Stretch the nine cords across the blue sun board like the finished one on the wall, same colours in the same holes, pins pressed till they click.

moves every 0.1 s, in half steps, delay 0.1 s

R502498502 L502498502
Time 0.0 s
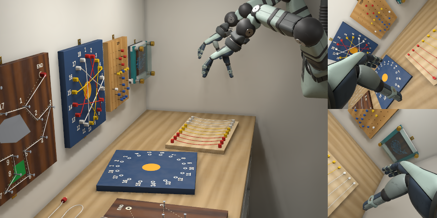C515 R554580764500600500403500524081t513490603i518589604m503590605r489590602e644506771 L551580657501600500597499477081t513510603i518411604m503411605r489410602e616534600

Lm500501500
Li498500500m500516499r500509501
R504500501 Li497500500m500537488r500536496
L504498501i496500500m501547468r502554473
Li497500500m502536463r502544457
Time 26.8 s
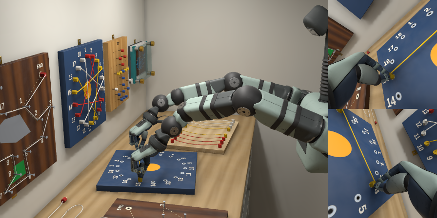C515 R474653650494600498412494453000t513533605i514542605m505537559r492535552e568591669 L479652590494600500599506514000t510467605i514460604m506463559r492466552e561580560

R504496499 L502500498499500494500
R506480499503500494500 L502484498499500492500
R520466499503498496500t501500499i500501500r500499501 L500472498499504494500t502500500i500498501r500500501
R542460499502496498500t501493500i499509501m500500502r500499502 L498466500499508496500t502507500i499490501m500500502r500500502
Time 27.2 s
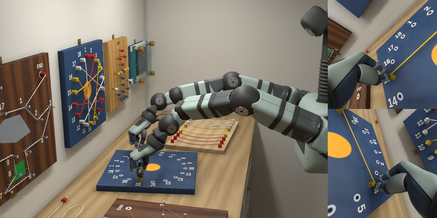C515 R475650650498600499412498452000t512533605i514543605m505537559r492534552e569587668 L478650589498600500599502513000t511467605i514458605m506463559r492466553e562579560

R568470495502494498500t501488500i499515500m500500503r500499503 L494474503500512498500t502512500i499484501m500500503r500500503
R584486491502490498500t500489500i499514500 L489486509500516500500i498486500
R595498484502488498500 L484498516500518500500
R600502477500488500500e545438522 L484502520500520500500
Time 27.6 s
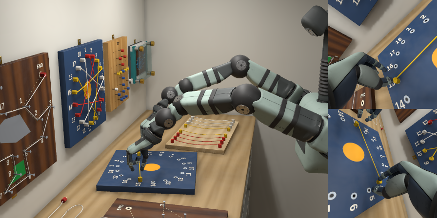C515 R491646648499600500415499447012t513522605i513557605m505537562r492533555e578570672 L476646591500600500600501503012t513478605i513444606m506463562r492466555e562580562

R601502469500488500500 L489500528500522500500
R598502463500486498500t500499500 L496498535502522500500i500499500
R591502458500486498500 L503498540502522500500
R585502455500486498500 L508500543500522500500
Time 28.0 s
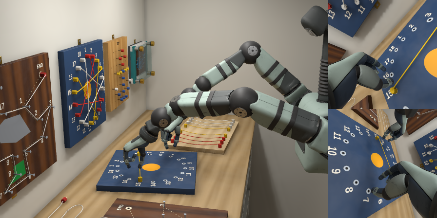C515 R511646640499600500421499439014t513521604i513558606m505537562r492533555e588559674 L474646599500600500599500487014t513479605i512442606m506463562r492466555e561582564

R576502452500486498500 L512500547500522502500
R568500451500488500500 L518500548500520502500
R556500452500490500500 L522498544500518500500
R543500460500490500500 L523498537500516500500
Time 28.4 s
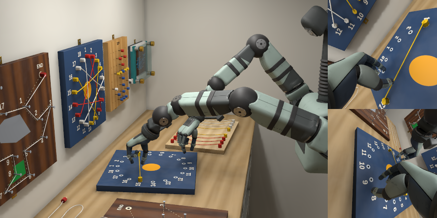C515 R524647632499600500426499433014t513521604i513558606m505537562r492533555e592554672 L476647607499600500596500474014t513479605i512442606m506463562r492466555e561582567

R529500472 L518500526500512500500
R516500484500496498500 L512502513
R507500493 L507500505
hold
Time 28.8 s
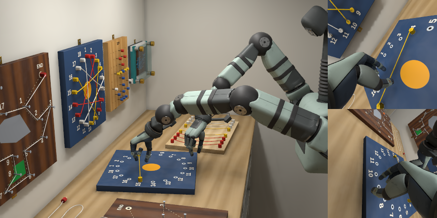C515 R529647626500600500429500430014t513521604i513558606m505537562r492533555e594552670 L479647612500600500594500467014t513479605i512442606m506463562r492466555e562581568

hold
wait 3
R500500498 L503498496
hold
hold
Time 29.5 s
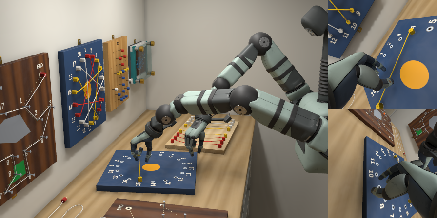C515 R529647626500600499429500430014t513521604i513558606m505537562r492533555e594553670 L479647612500600500594500467014t513479605i512442606m506463562r492466555e562581568

hold
hold
B500500493
B499499479
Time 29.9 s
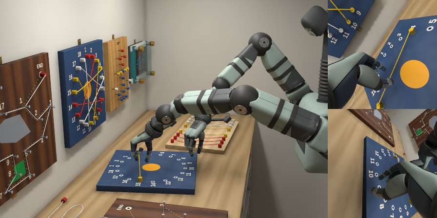C515 R529647627500600500429500430014t513521604i513558606m505537562r492533555e594553670 L479647613500600500594500467014t513479605i512442606m506463562r492466555e562581568

R502498500 B498499463
R502498502500500502500 B497499450
B496498440
B495498432
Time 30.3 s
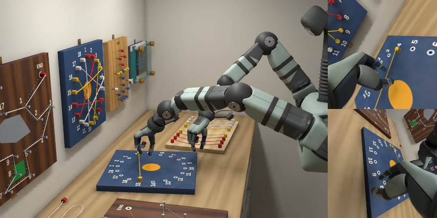C515 R534647643499600500420499440014t513521604i513558606m505537562r492533555e605552677 L483647636500600500589500454014t513479605i512442606m506463562r492466555e559581581

B495498427
B495498425
B496498426
B496498431
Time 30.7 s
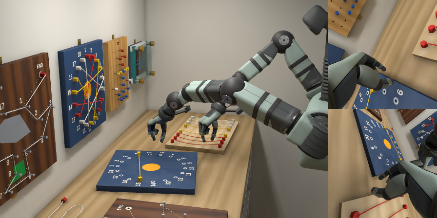C515 R548647668499600500409499459014t513521604i513558606m505537562r492533555e624553686 L497647672500600500577500436014t513479605i512442606m506463562r492466555e559581602

L502500498 B496499440
B497499451
B498499464
B499499479
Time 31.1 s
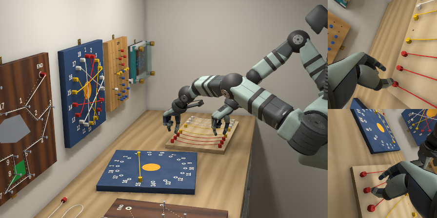C515 R560647684499600500404499473014t513521604i513558606m505537562r492533555e638553689 L510647695499600500566500425014t513479605i512442606m506463562r492466555e561581616

hold
hold
hold
R502498498
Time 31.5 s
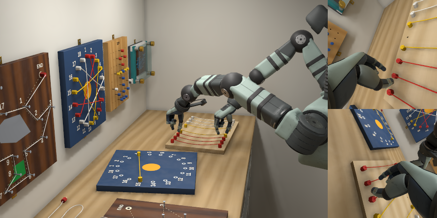C515 R561647685499600500403499474014t513521604i513558606m505537562r492533555e639553690 L511647697500600500566500424014t513479605i512442606m506463562r492466555e561581617

hold
hold
hold
hold
R499502494 L500502500
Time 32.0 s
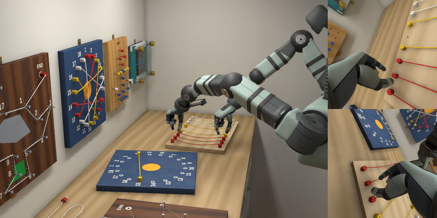C515 R561647685499600500403499474014t513521604i513558606m505537562r492533555e639552690 L511647697499600500566500424014t513479605i512442606m506463562r492466555e561581617

R497508492 L498508502
R495518491 L498518502
R495528493t500502500i500498500 L498526500t500497500i500503500
R499532494500500498500t500505500i500495500 L500530500t500494500i501506500
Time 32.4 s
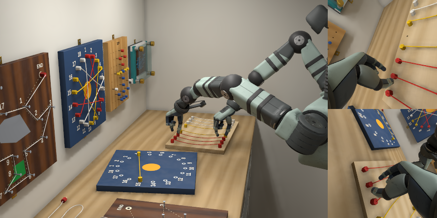C515 R560651683499600500403499474014t513521604i513558606m505537562r492533555e636554690 L511650698500600500566500424014t513479605i512442606m506463562r492466555e561584619

R500532498i500495500 L502528500t500494500
R502524498t500504500i500494500 L502522498t500494500i501506500
R502516498t500504500i500494500 L502514498t499494500i500506500
Rt500504500i501494500 Lt499494500i500506500
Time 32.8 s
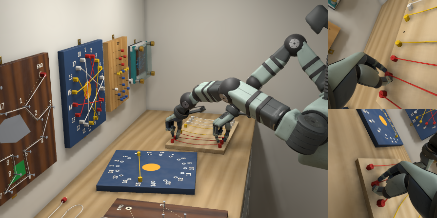C515 R560656683500600500403500475006t513526605i513551606m505537562r492533555e633557691 L510655698499600500566500424004t513472605i513449606m506463562r492466555e560586619

Rt500499500i501494500 L502502498t500496499i500504499
Rt500502499i500496499 Lt501489497i502510497m500500499r500500499
Rt500509498i501491497m500500499r500500499 Lt502484495i503515495m500500497r500500497
Rt501515496i502487495m500500497r500500497 Lt502483494i503517494
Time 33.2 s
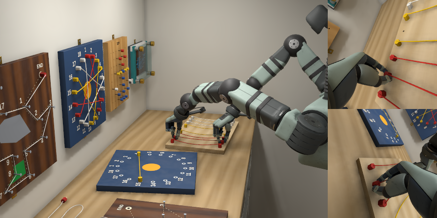C515 R560656683500600500403500474004t512526605i513548606m505537562r492534555e633557691 L510656698499600500566500424002t512472605i514451606m506463561r492466554e560587619

Rt502516496i503486495 Lm500500497
Rm500500497 Lm500500497r500500498
Rm500500497r500500498 Lr500500498
Rt502514495i501485494r500500498
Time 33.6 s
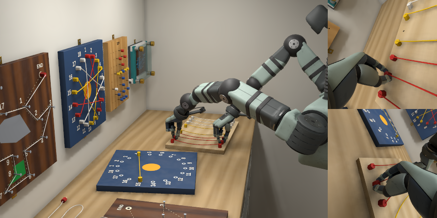C515 R560656683500600500403500474002t512528605i516548606m505537558r492534552e633557691 L510656698499600500566500424002t512471605i515451606m506463557r492466551e560587619

Lm500500497r500500498
Rm500500497r500500498
R502494500 L504494497
R502486500 L504488497m500500498r500499498
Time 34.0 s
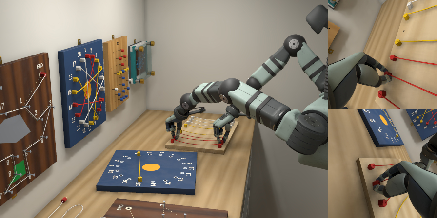C515 R560656683500600500403500474002t511528604i516548606m505537555r492534550e633557691 L511655698499600500566500424001t512471605i515451606m506463555r492466550e560587619

R502472498m500500498r500501498 L502474498
R501460496500498500500 L499460496
R495452493500494500500 L494452489502498500500
R487452490500490500500 L485452480m500499499r500499499
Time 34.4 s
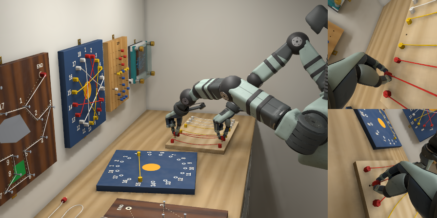C515 R559649683500600500404500473002t511528604i516548606m505537553r492535548e637554689 L510648698500600500566500425001t512471605i515451606m506463553r492465548e561583618

R471462482500482500500m500501499r500501499 L467462464500498500500
R458474473500474500500 L451474450500496500500
R447488467500468500500 L439488437500496500500
R439494464500464500500 L432496430500494500500
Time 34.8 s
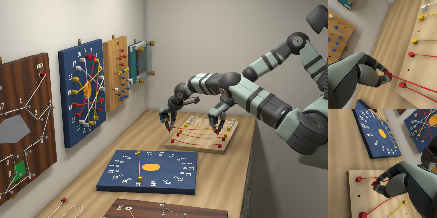C515 R551643678500600500410500456002t511528604i516548606m505538553r492535547e633556688 L501643688500600500568500426002t512471605i515451606m506462552r492464547e557580612

R437498464500462500500 L432498426500494500500
R437498464500462502500 L432498424500494500500
R437498464500462502500 L434498424500494500500
R437498464500462500500 L436498426
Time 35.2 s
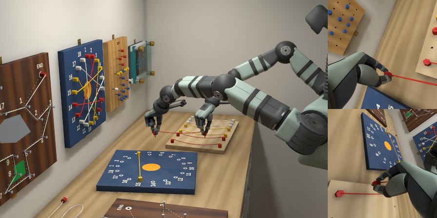C515 R537643671500600500426500433002t511528604i516548606m505538552r492535547e620566686 L486643673500600500571500429002t512471605i515451606m506462552r492464547e551580603

R440500470500466500500 L441500431500496500500
R446498473500470502500 L447500436500494500500
R461498481500476502500 L462498453
R476496487500484500500 L478496469
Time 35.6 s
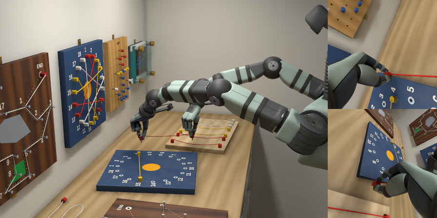C515 R525643665500600500443500418002t511528604i516548606m505538552r492535547e609582684 L474643660500600500573500432002t512471605i515451606m506462552r492464547e547583598

R489496495500492500500 L492496483
hold
L504498499
hold
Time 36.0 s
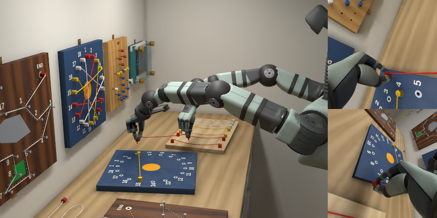C515 R524643664500600500446501416002t511528604i516548606m505538552r492535547e607586682 L472643658500600500573500432002t512471605i515451606m506462552r492464547e547584597

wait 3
L506496501
R506498501
L506498501
hold
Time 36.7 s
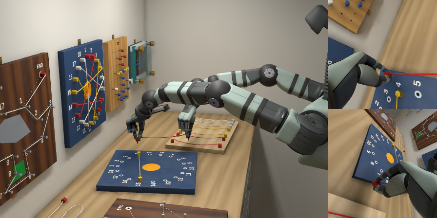C515 R524643664500600500445500416002t511528604i516548606m505538552r492535547e607585683 L472643658500600500573500432002t512471605i515451606m506462552r492464547e547584597

hold
B500501501
B501507511
B501516528
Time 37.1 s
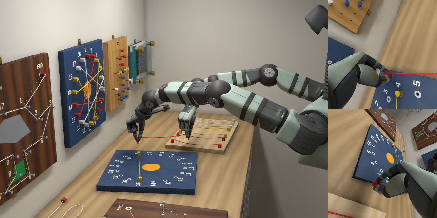C515 R523643663500600500446500416002t511528604i516548606m505538552r492535547e606585681 L472643656500600500574500432002t512471605i515451606m506462552r492464547e546584595

R501500494 B502524543
B502527545
B502522535
B501510517
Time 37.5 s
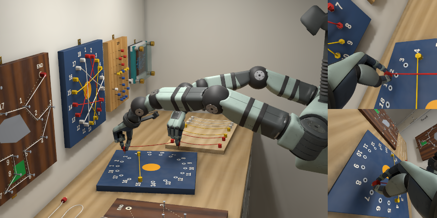C515 R510643637501600501457501410002t511528604i516548606m505538552r492535547e591585667 L459643624500600501581500442002t512471605i515451606m506462552r492464547e542584575

hold
hold
hold
L499502490500498500500
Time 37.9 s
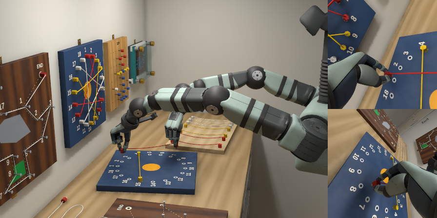C515 R511642639500600500457500410002t511528604i516548606m505538552r492535547e591585667 L461642626500600500581500442002t512471605i515451606m506462552r492464547e542583575

hold
hold
hold
hold
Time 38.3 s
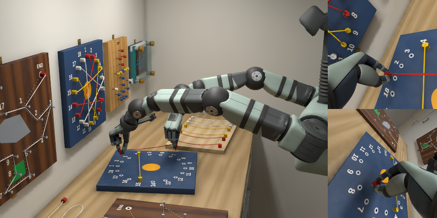C515 R510643637500600501457501410002t511528604i516548606m505538552r492535547e590585667 L460643624500600500582500443002t512471605i515451606m506462552r492464547e542583574

hold
hold
hold
hold
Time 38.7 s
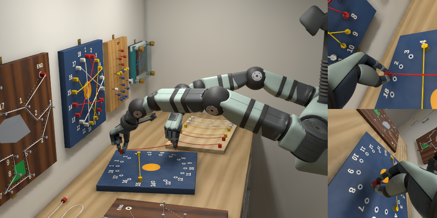C515 R510643638500600500457500410002t511528604i516548606m505538552r492535547e590585667 L460643625500600500582500442002t512471605i515451606m506462552r492464547e542583574

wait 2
R508500503498500502500 L502498498
R515502504497500506500 L497502494502500500500
R521510507493498509500 L491508493504498501500
R523518509491498511500 L489516491506498501500
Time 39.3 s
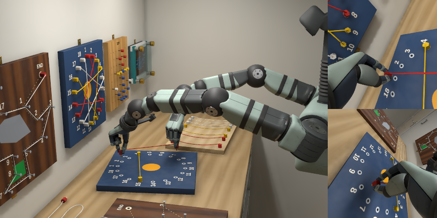C515 R512644638496600498458497409002t511528604i516548606m505538552r492535547e592582669 L459644624500600501582501443002t512471605i515451606m506462552r492464547e541585574

R517528508493498509500 L493524493
R510530503 L497528496
R506530501 L500522500
R504522501 L504516499
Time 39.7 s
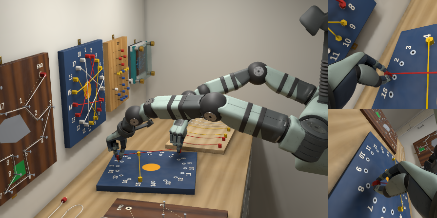C515 R514650639493600495459492409002t511528604i516548606m505538552r492535547e593582672 L457649623500600503582502443002t512471605i515451606m506462552r492464547e540589573

R504510499 L504508499
R504502499
hold
hold
L504498499
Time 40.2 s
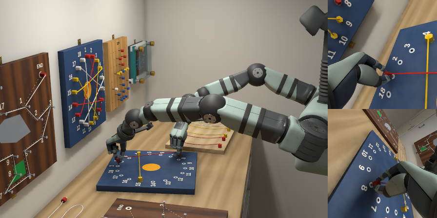C515 R514652639493600495459492409002t511528604i516548606m505538552r492535547e593583672 L457651623500600503582502443002t512471605i515451606m506462552r492464547e540589573

hold
R504500497 L504500497
R502504498 L502502498
R500506498 L500506498
R500508498 L500508500
R502506500 L502508502
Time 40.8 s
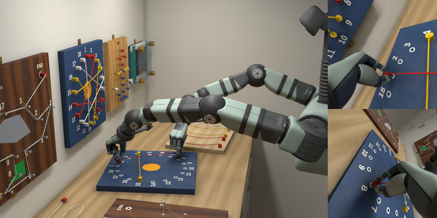C515 R513653638493600495459492409002t511528604i516548606m505538552r492535547e592584671 L456652622500600503582502443002t512471605i515451606m506462552r492464547e539591573

R504506501 L504506501
R504506501 L506506499
hold
R502504502
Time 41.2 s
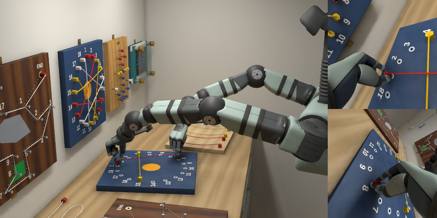C515 R513654638492600495459492409002t511529604i516548606m505538552r492535547e592585671 L456653623499600503582503443002t512471605i515451606m506462552r492464547e539591573

hold
hold
Rt504515495i501482492r500501500 L504506499t502482494i502518493
R504504501500502500500t504517494i501481491 L504506499500498500500t502480493i502520492
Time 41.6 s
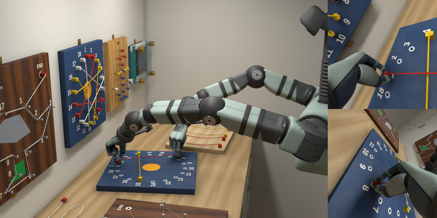C515 R513654638492600495459492409002t511529604i516548606m505538552r492536547e592585671 L456653623499600503582503443002t512471605i515451606m506462552r492464547e539591573

R504506501500510500500 L504506499500490500500
R504506503500518500500 L504504497500482498500t506481493i498519491
R504506503500524500500t505517494 L504504497500476498500t508481493
R504506503500528500500 L504506497500472500500
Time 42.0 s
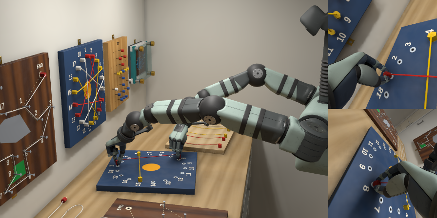C515 R513654638492600495451492413001t510529604i516547606m505538552r492536547e593581671 L456653623499600504587502450001t508470605i515452606m506462552r492464547e540590575

R502506502500522500500 L504506497500478500500
hold
R502506502500494498500 L502506500498506498500
R504506501500482498500 L502506500498518500500
